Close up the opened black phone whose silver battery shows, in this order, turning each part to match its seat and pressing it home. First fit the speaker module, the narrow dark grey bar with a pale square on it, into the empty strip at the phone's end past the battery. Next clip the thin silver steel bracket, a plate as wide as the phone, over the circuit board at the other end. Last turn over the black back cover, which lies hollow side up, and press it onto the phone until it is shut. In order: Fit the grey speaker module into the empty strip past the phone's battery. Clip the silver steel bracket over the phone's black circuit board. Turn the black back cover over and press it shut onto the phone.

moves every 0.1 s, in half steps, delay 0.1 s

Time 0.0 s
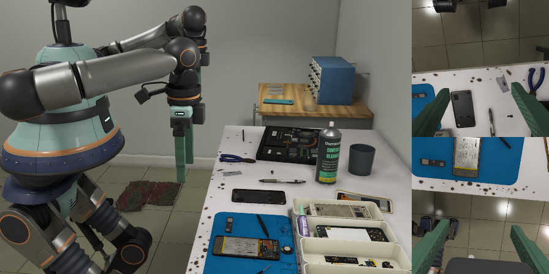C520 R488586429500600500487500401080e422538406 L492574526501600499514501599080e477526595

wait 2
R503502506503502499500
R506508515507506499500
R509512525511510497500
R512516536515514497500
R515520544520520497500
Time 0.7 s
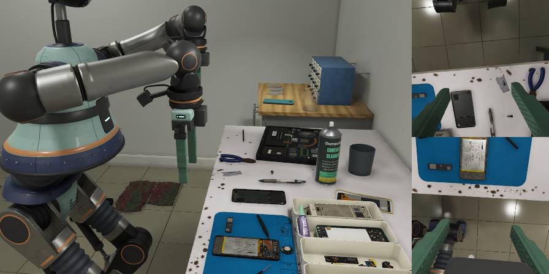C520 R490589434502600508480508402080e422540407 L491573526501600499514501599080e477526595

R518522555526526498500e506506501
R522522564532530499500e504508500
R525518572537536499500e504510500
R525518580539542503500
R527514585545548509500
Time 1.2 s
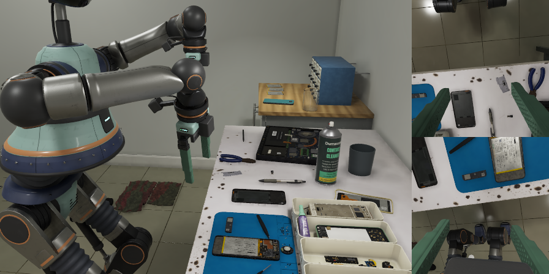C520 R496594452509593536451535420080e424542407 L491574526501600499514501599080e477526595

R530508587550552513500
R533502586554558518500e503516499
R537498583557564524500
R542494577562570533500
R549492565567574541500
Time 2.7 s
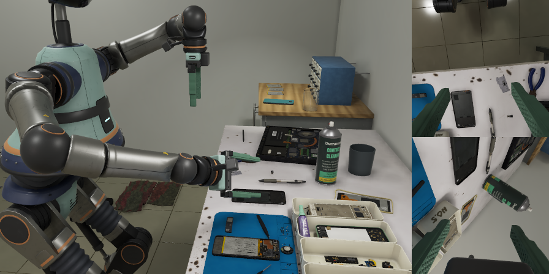C520 R533618466582541540523412541080e427565408 L491573526501600499514501599080e477526595

R495594459578592565500
R499562493576586557500
R504532527573580551500e536532531
R500524564572572548500e542544541
R490520569566566547500e538548543
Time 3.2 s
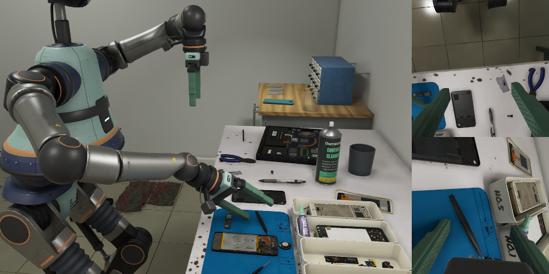C520 R532632465574566513561442446079e435573415 L491573526501600499514501599080e477526595

R476516565558560547500e531542539
R470510547547558548500e526534537
R466510525535552549500e526520532
R469508499523548546500e524508527
R474502477510544544500
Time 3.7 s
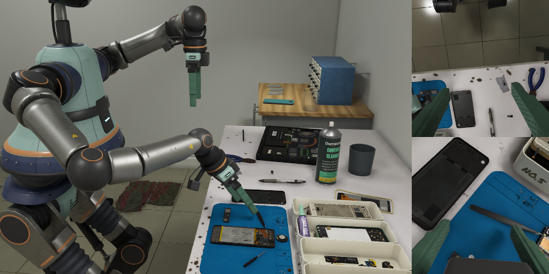C520 R524636475546588511533495406080e442581424 L492574526501600499514501599080e477526595

R475498466503538540500
R476492460501534537500
R477488463498530533500
R477486467497526530500
R478484474498522524500
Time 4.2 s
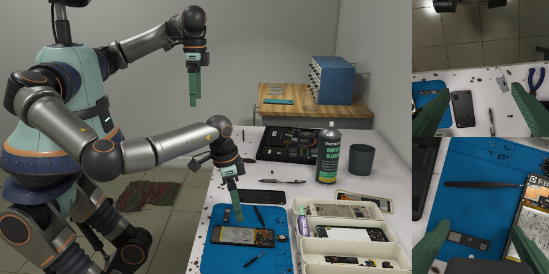C520 R517634466516599502501502400080e448577428 L491573526501600499514501599080e477526595

R479484480499518522500
R483486484499514518500
R487488491500510513500
R492490493500506509500
R496494495500504504500
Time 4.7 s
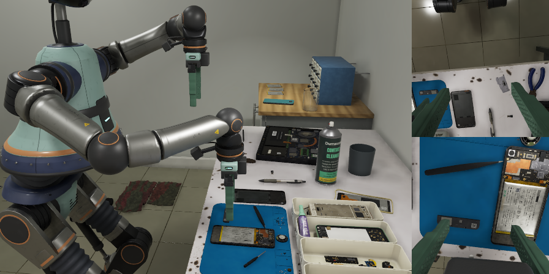C520 R513630462501600501489501401080e450574430 L491573526501600499514501599080e477526595

R498500499499502502500
hold
hold
R500500500
R498504508
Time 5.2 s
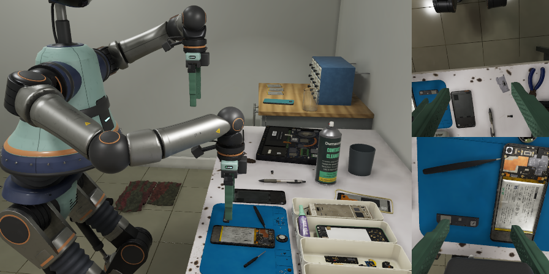C520 R513630462500600500488500401080e450574430 L491574526501600499514501599080e477526595

R498506520
R497512530
R495514538500502500500
R495512534
R497508526
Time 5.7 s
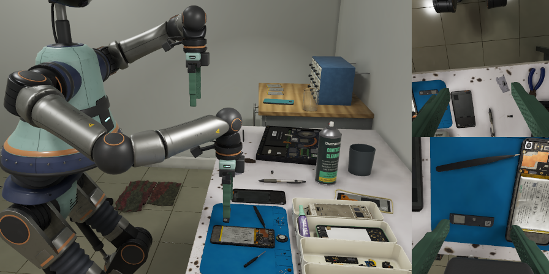C520 R512633470500600500487500401080e451576433 L491574526501600499514501599080e477526595

hold
R500502504
hold
hold
R500506500
R501514498
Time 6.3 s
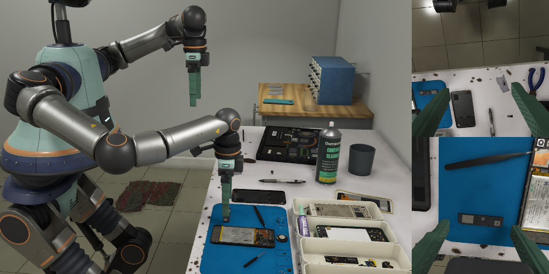C520 R512634472500600500487500401080e452577434 L491573526501600499514501599080e477526595

R503524499
R502528501
R500524500
R500518500
R500512500
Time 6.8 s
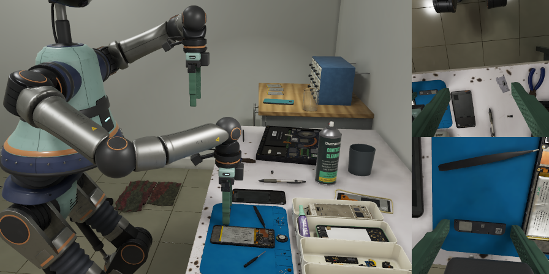C520 R512640471500600500487500401080e451580435 L491573526501600499514501599080e477526595

R500506500
R500504500
hold
hold
R500504500501500498484
hold
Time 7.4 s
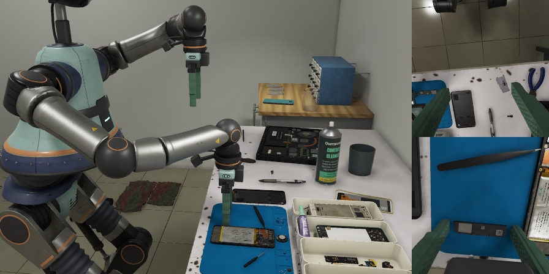C520 R512640471500600499487499401077e451580435 L491573526501600499514501599080e477526595

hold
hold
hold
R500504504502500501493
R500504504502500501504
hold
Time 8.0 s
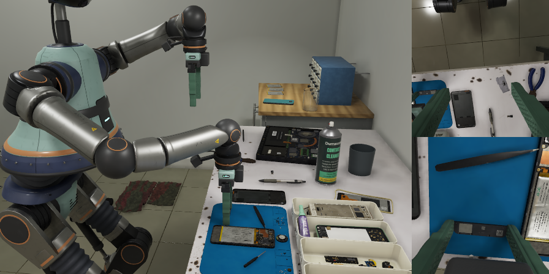C520 R512640471500600499486499401069e451580435 L491573526501600499514501599080e477526595

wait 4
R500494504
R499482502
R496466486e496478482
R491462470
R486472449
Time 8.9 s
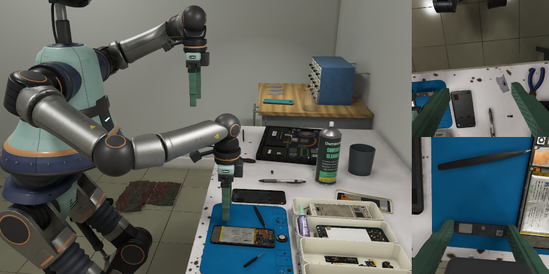C520 R511634468500600500487500401069e450577432 L491573526501600499514501599080e477526595

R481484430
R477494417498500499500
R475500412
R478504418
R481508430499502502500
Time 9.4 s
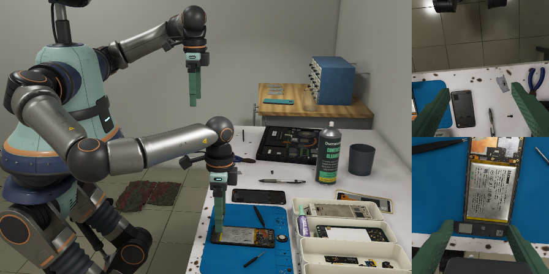C520 R505632447501600499487500401069e440575420 L491573526501600499514501599080e477526595

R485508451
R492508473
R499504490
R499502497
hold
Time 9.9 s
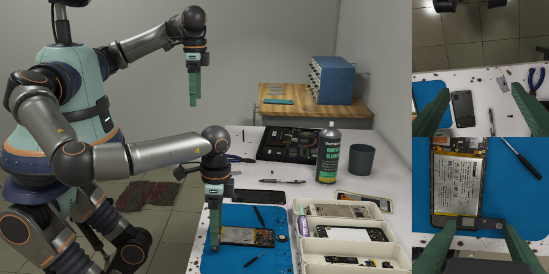C520 R503634440500600499486499401063e436575417 L492574526501600499514501599080e477526595

hold
hold
R500500500500500500513
hold
hold
hold
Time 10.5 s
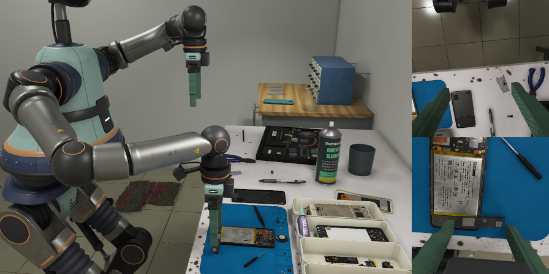C520 R503634440500600499486499401076e436575417 L491573526501600499514501599080e477526595

hold
R501504498505500498500
R503508499512500499500
R502514496514500499500
R503518499515500497500
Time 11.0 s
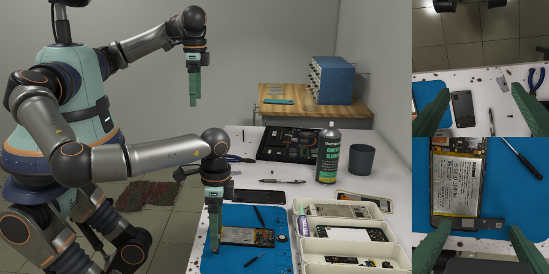C520 R504635440500600504486505401076e435576416 L491573526501600499514501599080e477526595

R501518498510502499500
R500516500
R502510501
hold
hold
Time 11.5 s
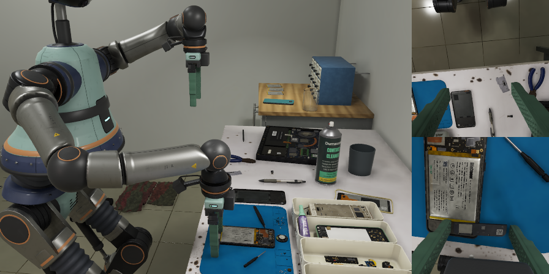C520 R504639439501599510485510402076e434577416 L491573526501600499514501599080e477526595

R500504500500500500488
hold
R501502503
hold
hold
R501502503503498499493
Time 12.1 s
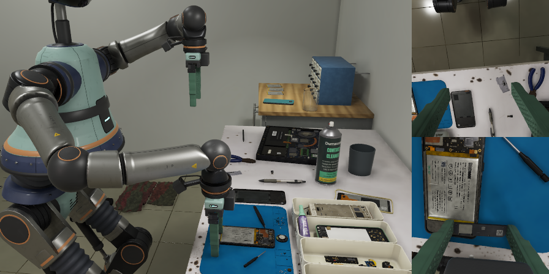C520 R504639439501600510485510402069e434577416 L491573526501600499514501599080e477526595

R501502503501498498504
hold
hold
R501502503502500501500
hold
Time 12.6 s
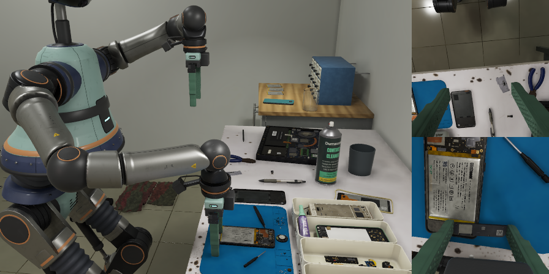C520 R504639439502599510486510402069e434577416 L491573526501600499514501599080e477526595

hold
R501498503
R499492506500500500500
R497486514496500500500
R495482522493500501500
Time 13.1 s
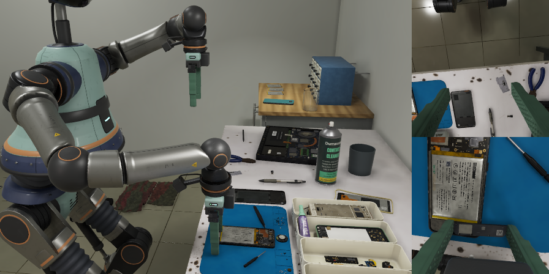C520 R504637441502600509486509401069e434577416 L491574526501600499514501599080e477526595

R491486534490500501500
R491494538487500502500
R492498532489500503500
R495498522495500502500
R498498512497500501500
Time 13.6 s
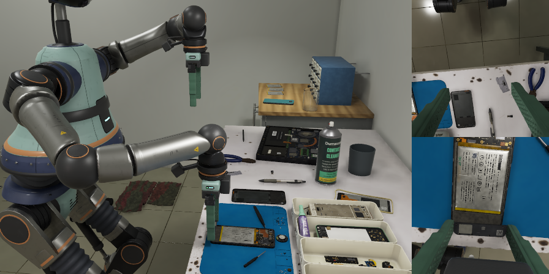C520 R502635449500600500486500401069e438577418 L492573526501600499514501599080e477526595

hold
hold
hold
R503504499
R506506497
R511510497500498500500
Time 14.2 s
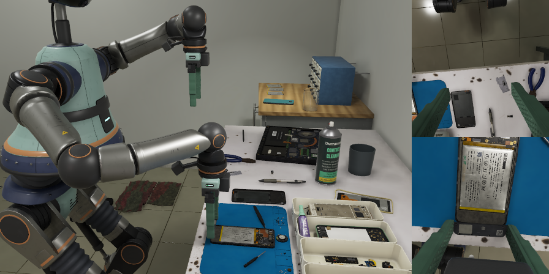C520 R502636450500600500486500401069e438577419 L491573526501600499514501599080e477526595

R513514498
R509514500
R505512498
R501508498
R500504500
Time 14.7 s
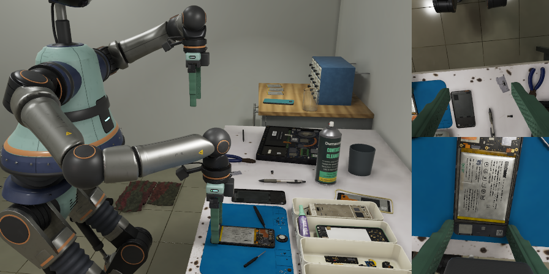C520 R504639449500600500487500401069e440578421 L491573526501600499514501599080e477526595

hold
hold
R500500500500500500500
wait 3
R500500500500500500510
R500500500500500500506
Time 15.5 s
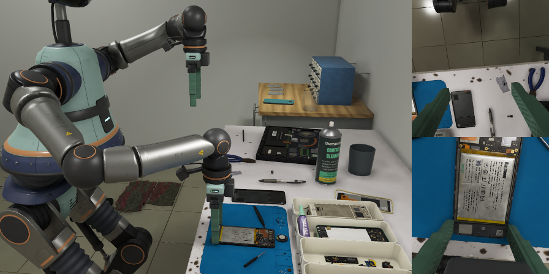C520 R504639449500600499487499401074e440578421 L491573526501600499514501599080e477526595

hold
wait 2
R500498500
R500494500
R500490500
R500490500
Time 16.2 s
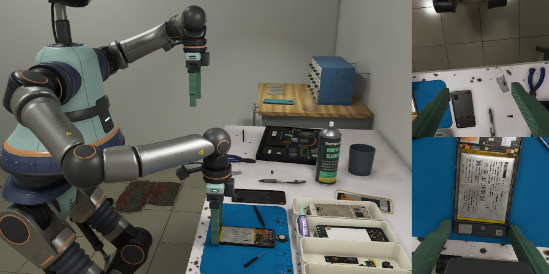C520 R504638449500600499487499401075e440578421 L491573526501600499514501599080e477526595

hold
hold
hold
R500500500500500500475
hold
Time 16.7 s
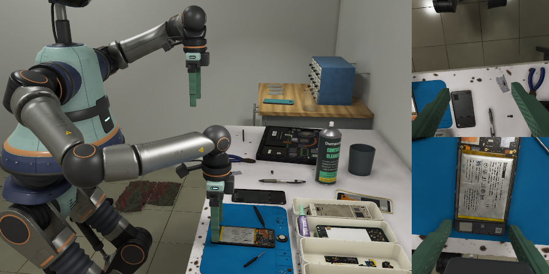C520 R504637449500600499487499401069e440577420 L491573526501600499514501599080e477526595

hold
hold
hold
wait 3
R500502500
R500506500502498501500
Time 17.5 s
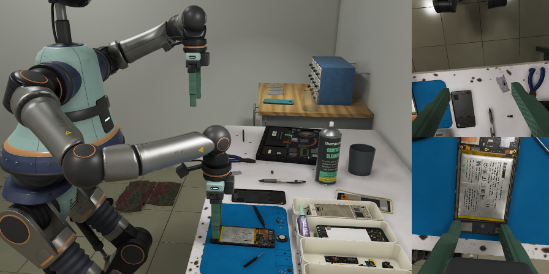C520 R504637449500600499487499401050e440577420 L491573526501600499514501599080e477526595

R497510501
R497510501
R498508499501502498500
R498506499500504500500
R496506498500508500500
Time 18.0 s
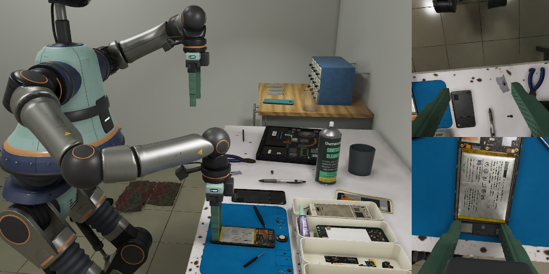C520 R504638449501600500486500401049e439578420 L491573526501600499514501599080e477526595

R496506500502512501500
hold
R500502500502498501500
R500502500500492500500
R500502500500490500500
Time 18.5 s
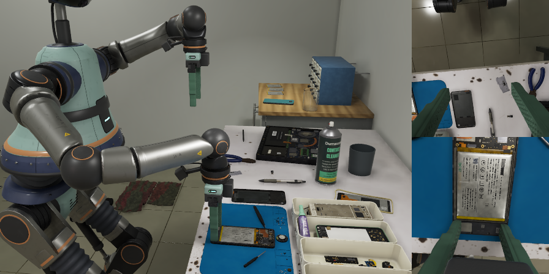C520 R504638449500600500484500401050e439578420 L491573526501600499514501599080e477526595

R500502500500492500500
R500502500500500500500
R500504500500506500500
R499510502
R496518503
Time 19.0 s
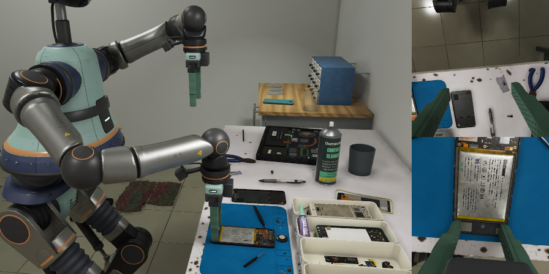C520 R504639449500600500484500401050e439578420 L491573526501600499514501599080e477526595

R496524503
R496526503
R496526503
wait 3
L505502496498502499500
L507504490496504498500
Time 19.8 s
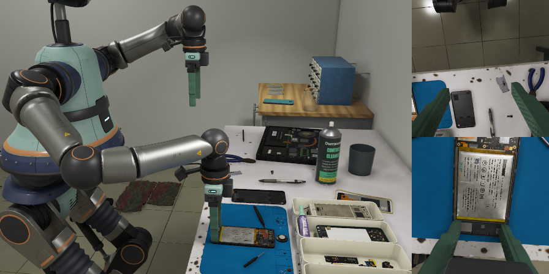C520 R504639449501600499484499401050e439579420 L491573526501600499514501599080e477526595

L511508483492508498500
L516512475487512495500e509524505
L522514468484518491500e511532506
L526514464479520489500e511536508
L529514459475522487500e510540510
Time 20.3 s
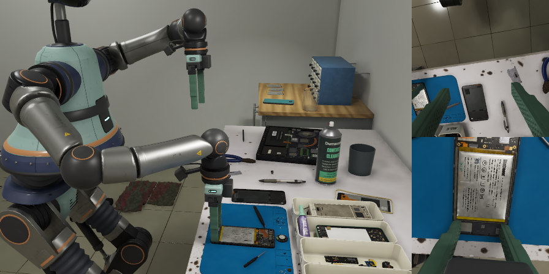C520 R504639449501600499484499401050e439579420 L495576520506599488526510596080e479533596

L533512452473526483500e510546510
L537508447470528479500e510552510
L541502445466528475500e509556514
L546496448464528469500e506564519
L552488451463528464500e503570520
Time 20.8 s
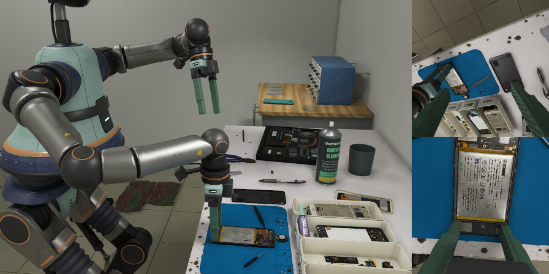C520 R504639449501600499484499401050e439579420 L504577507518589458552528581080e482547600

Re496506500 L558478456462526457500e498574520
L562468465463522451500e494578519
L566460479465518443500e489582521
L570452497467514435500e481582531
L571446516472508430500e475582530
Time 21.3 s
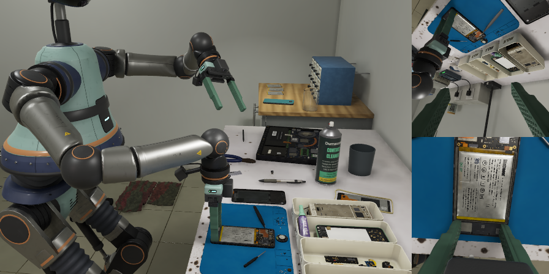C520 R504639449501600499484499401050e439579420 L520569499540556427580518558080e479568606

L574442535477500424500e469582529
L570442556485494419500e461582529
L559444575493488417500e453580532
L548448592501480414500e448576533
R495526502 L536454606509472412500e441572534
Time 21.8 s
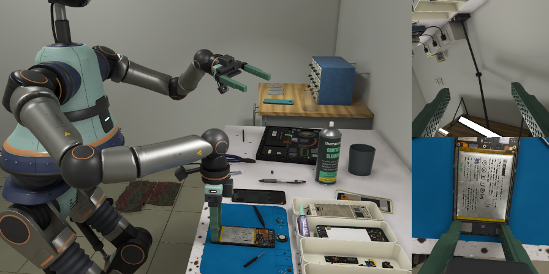C520 R504639449501600499484499401050e439579420 L538552514565504425572466561080e468590614

L521462613517466414500e436566534
L506470619526464414500e429560534
L495482615534462421500
L486496611538460425500
L480512600544462431500
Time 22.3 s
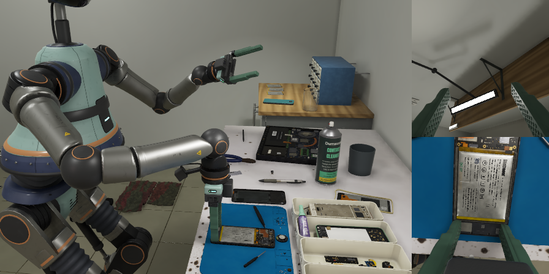C520 R504639449501600499484499401050e439578420 L539544546573463443503418557080e449603625

L477530592549462438500
L477544581555464445500
L476556569558468452500
L477564560560470455500
L475570550563474459500e436500527
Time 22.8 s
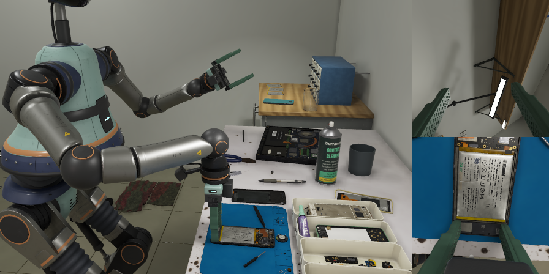C520 R504639449501600499484499401050e439578420 L531555569568453443445416503080e429608634

L473574542563478464500e441492529
L469576536561484467500e446492525
L469576531559490471500e450490521
L470574527559492475500e453486520
L469570524554496479500
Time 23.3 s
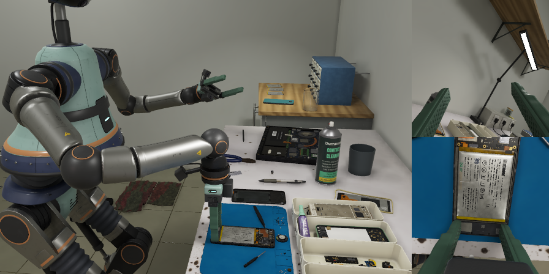C520 R504639449501600499484499401050e439578420 L522575580566469431427452452080e414605640

L470566522548500483500
L472562521543502484500
L474554518539502487500
L476548514533504489500
L482538513527504492500
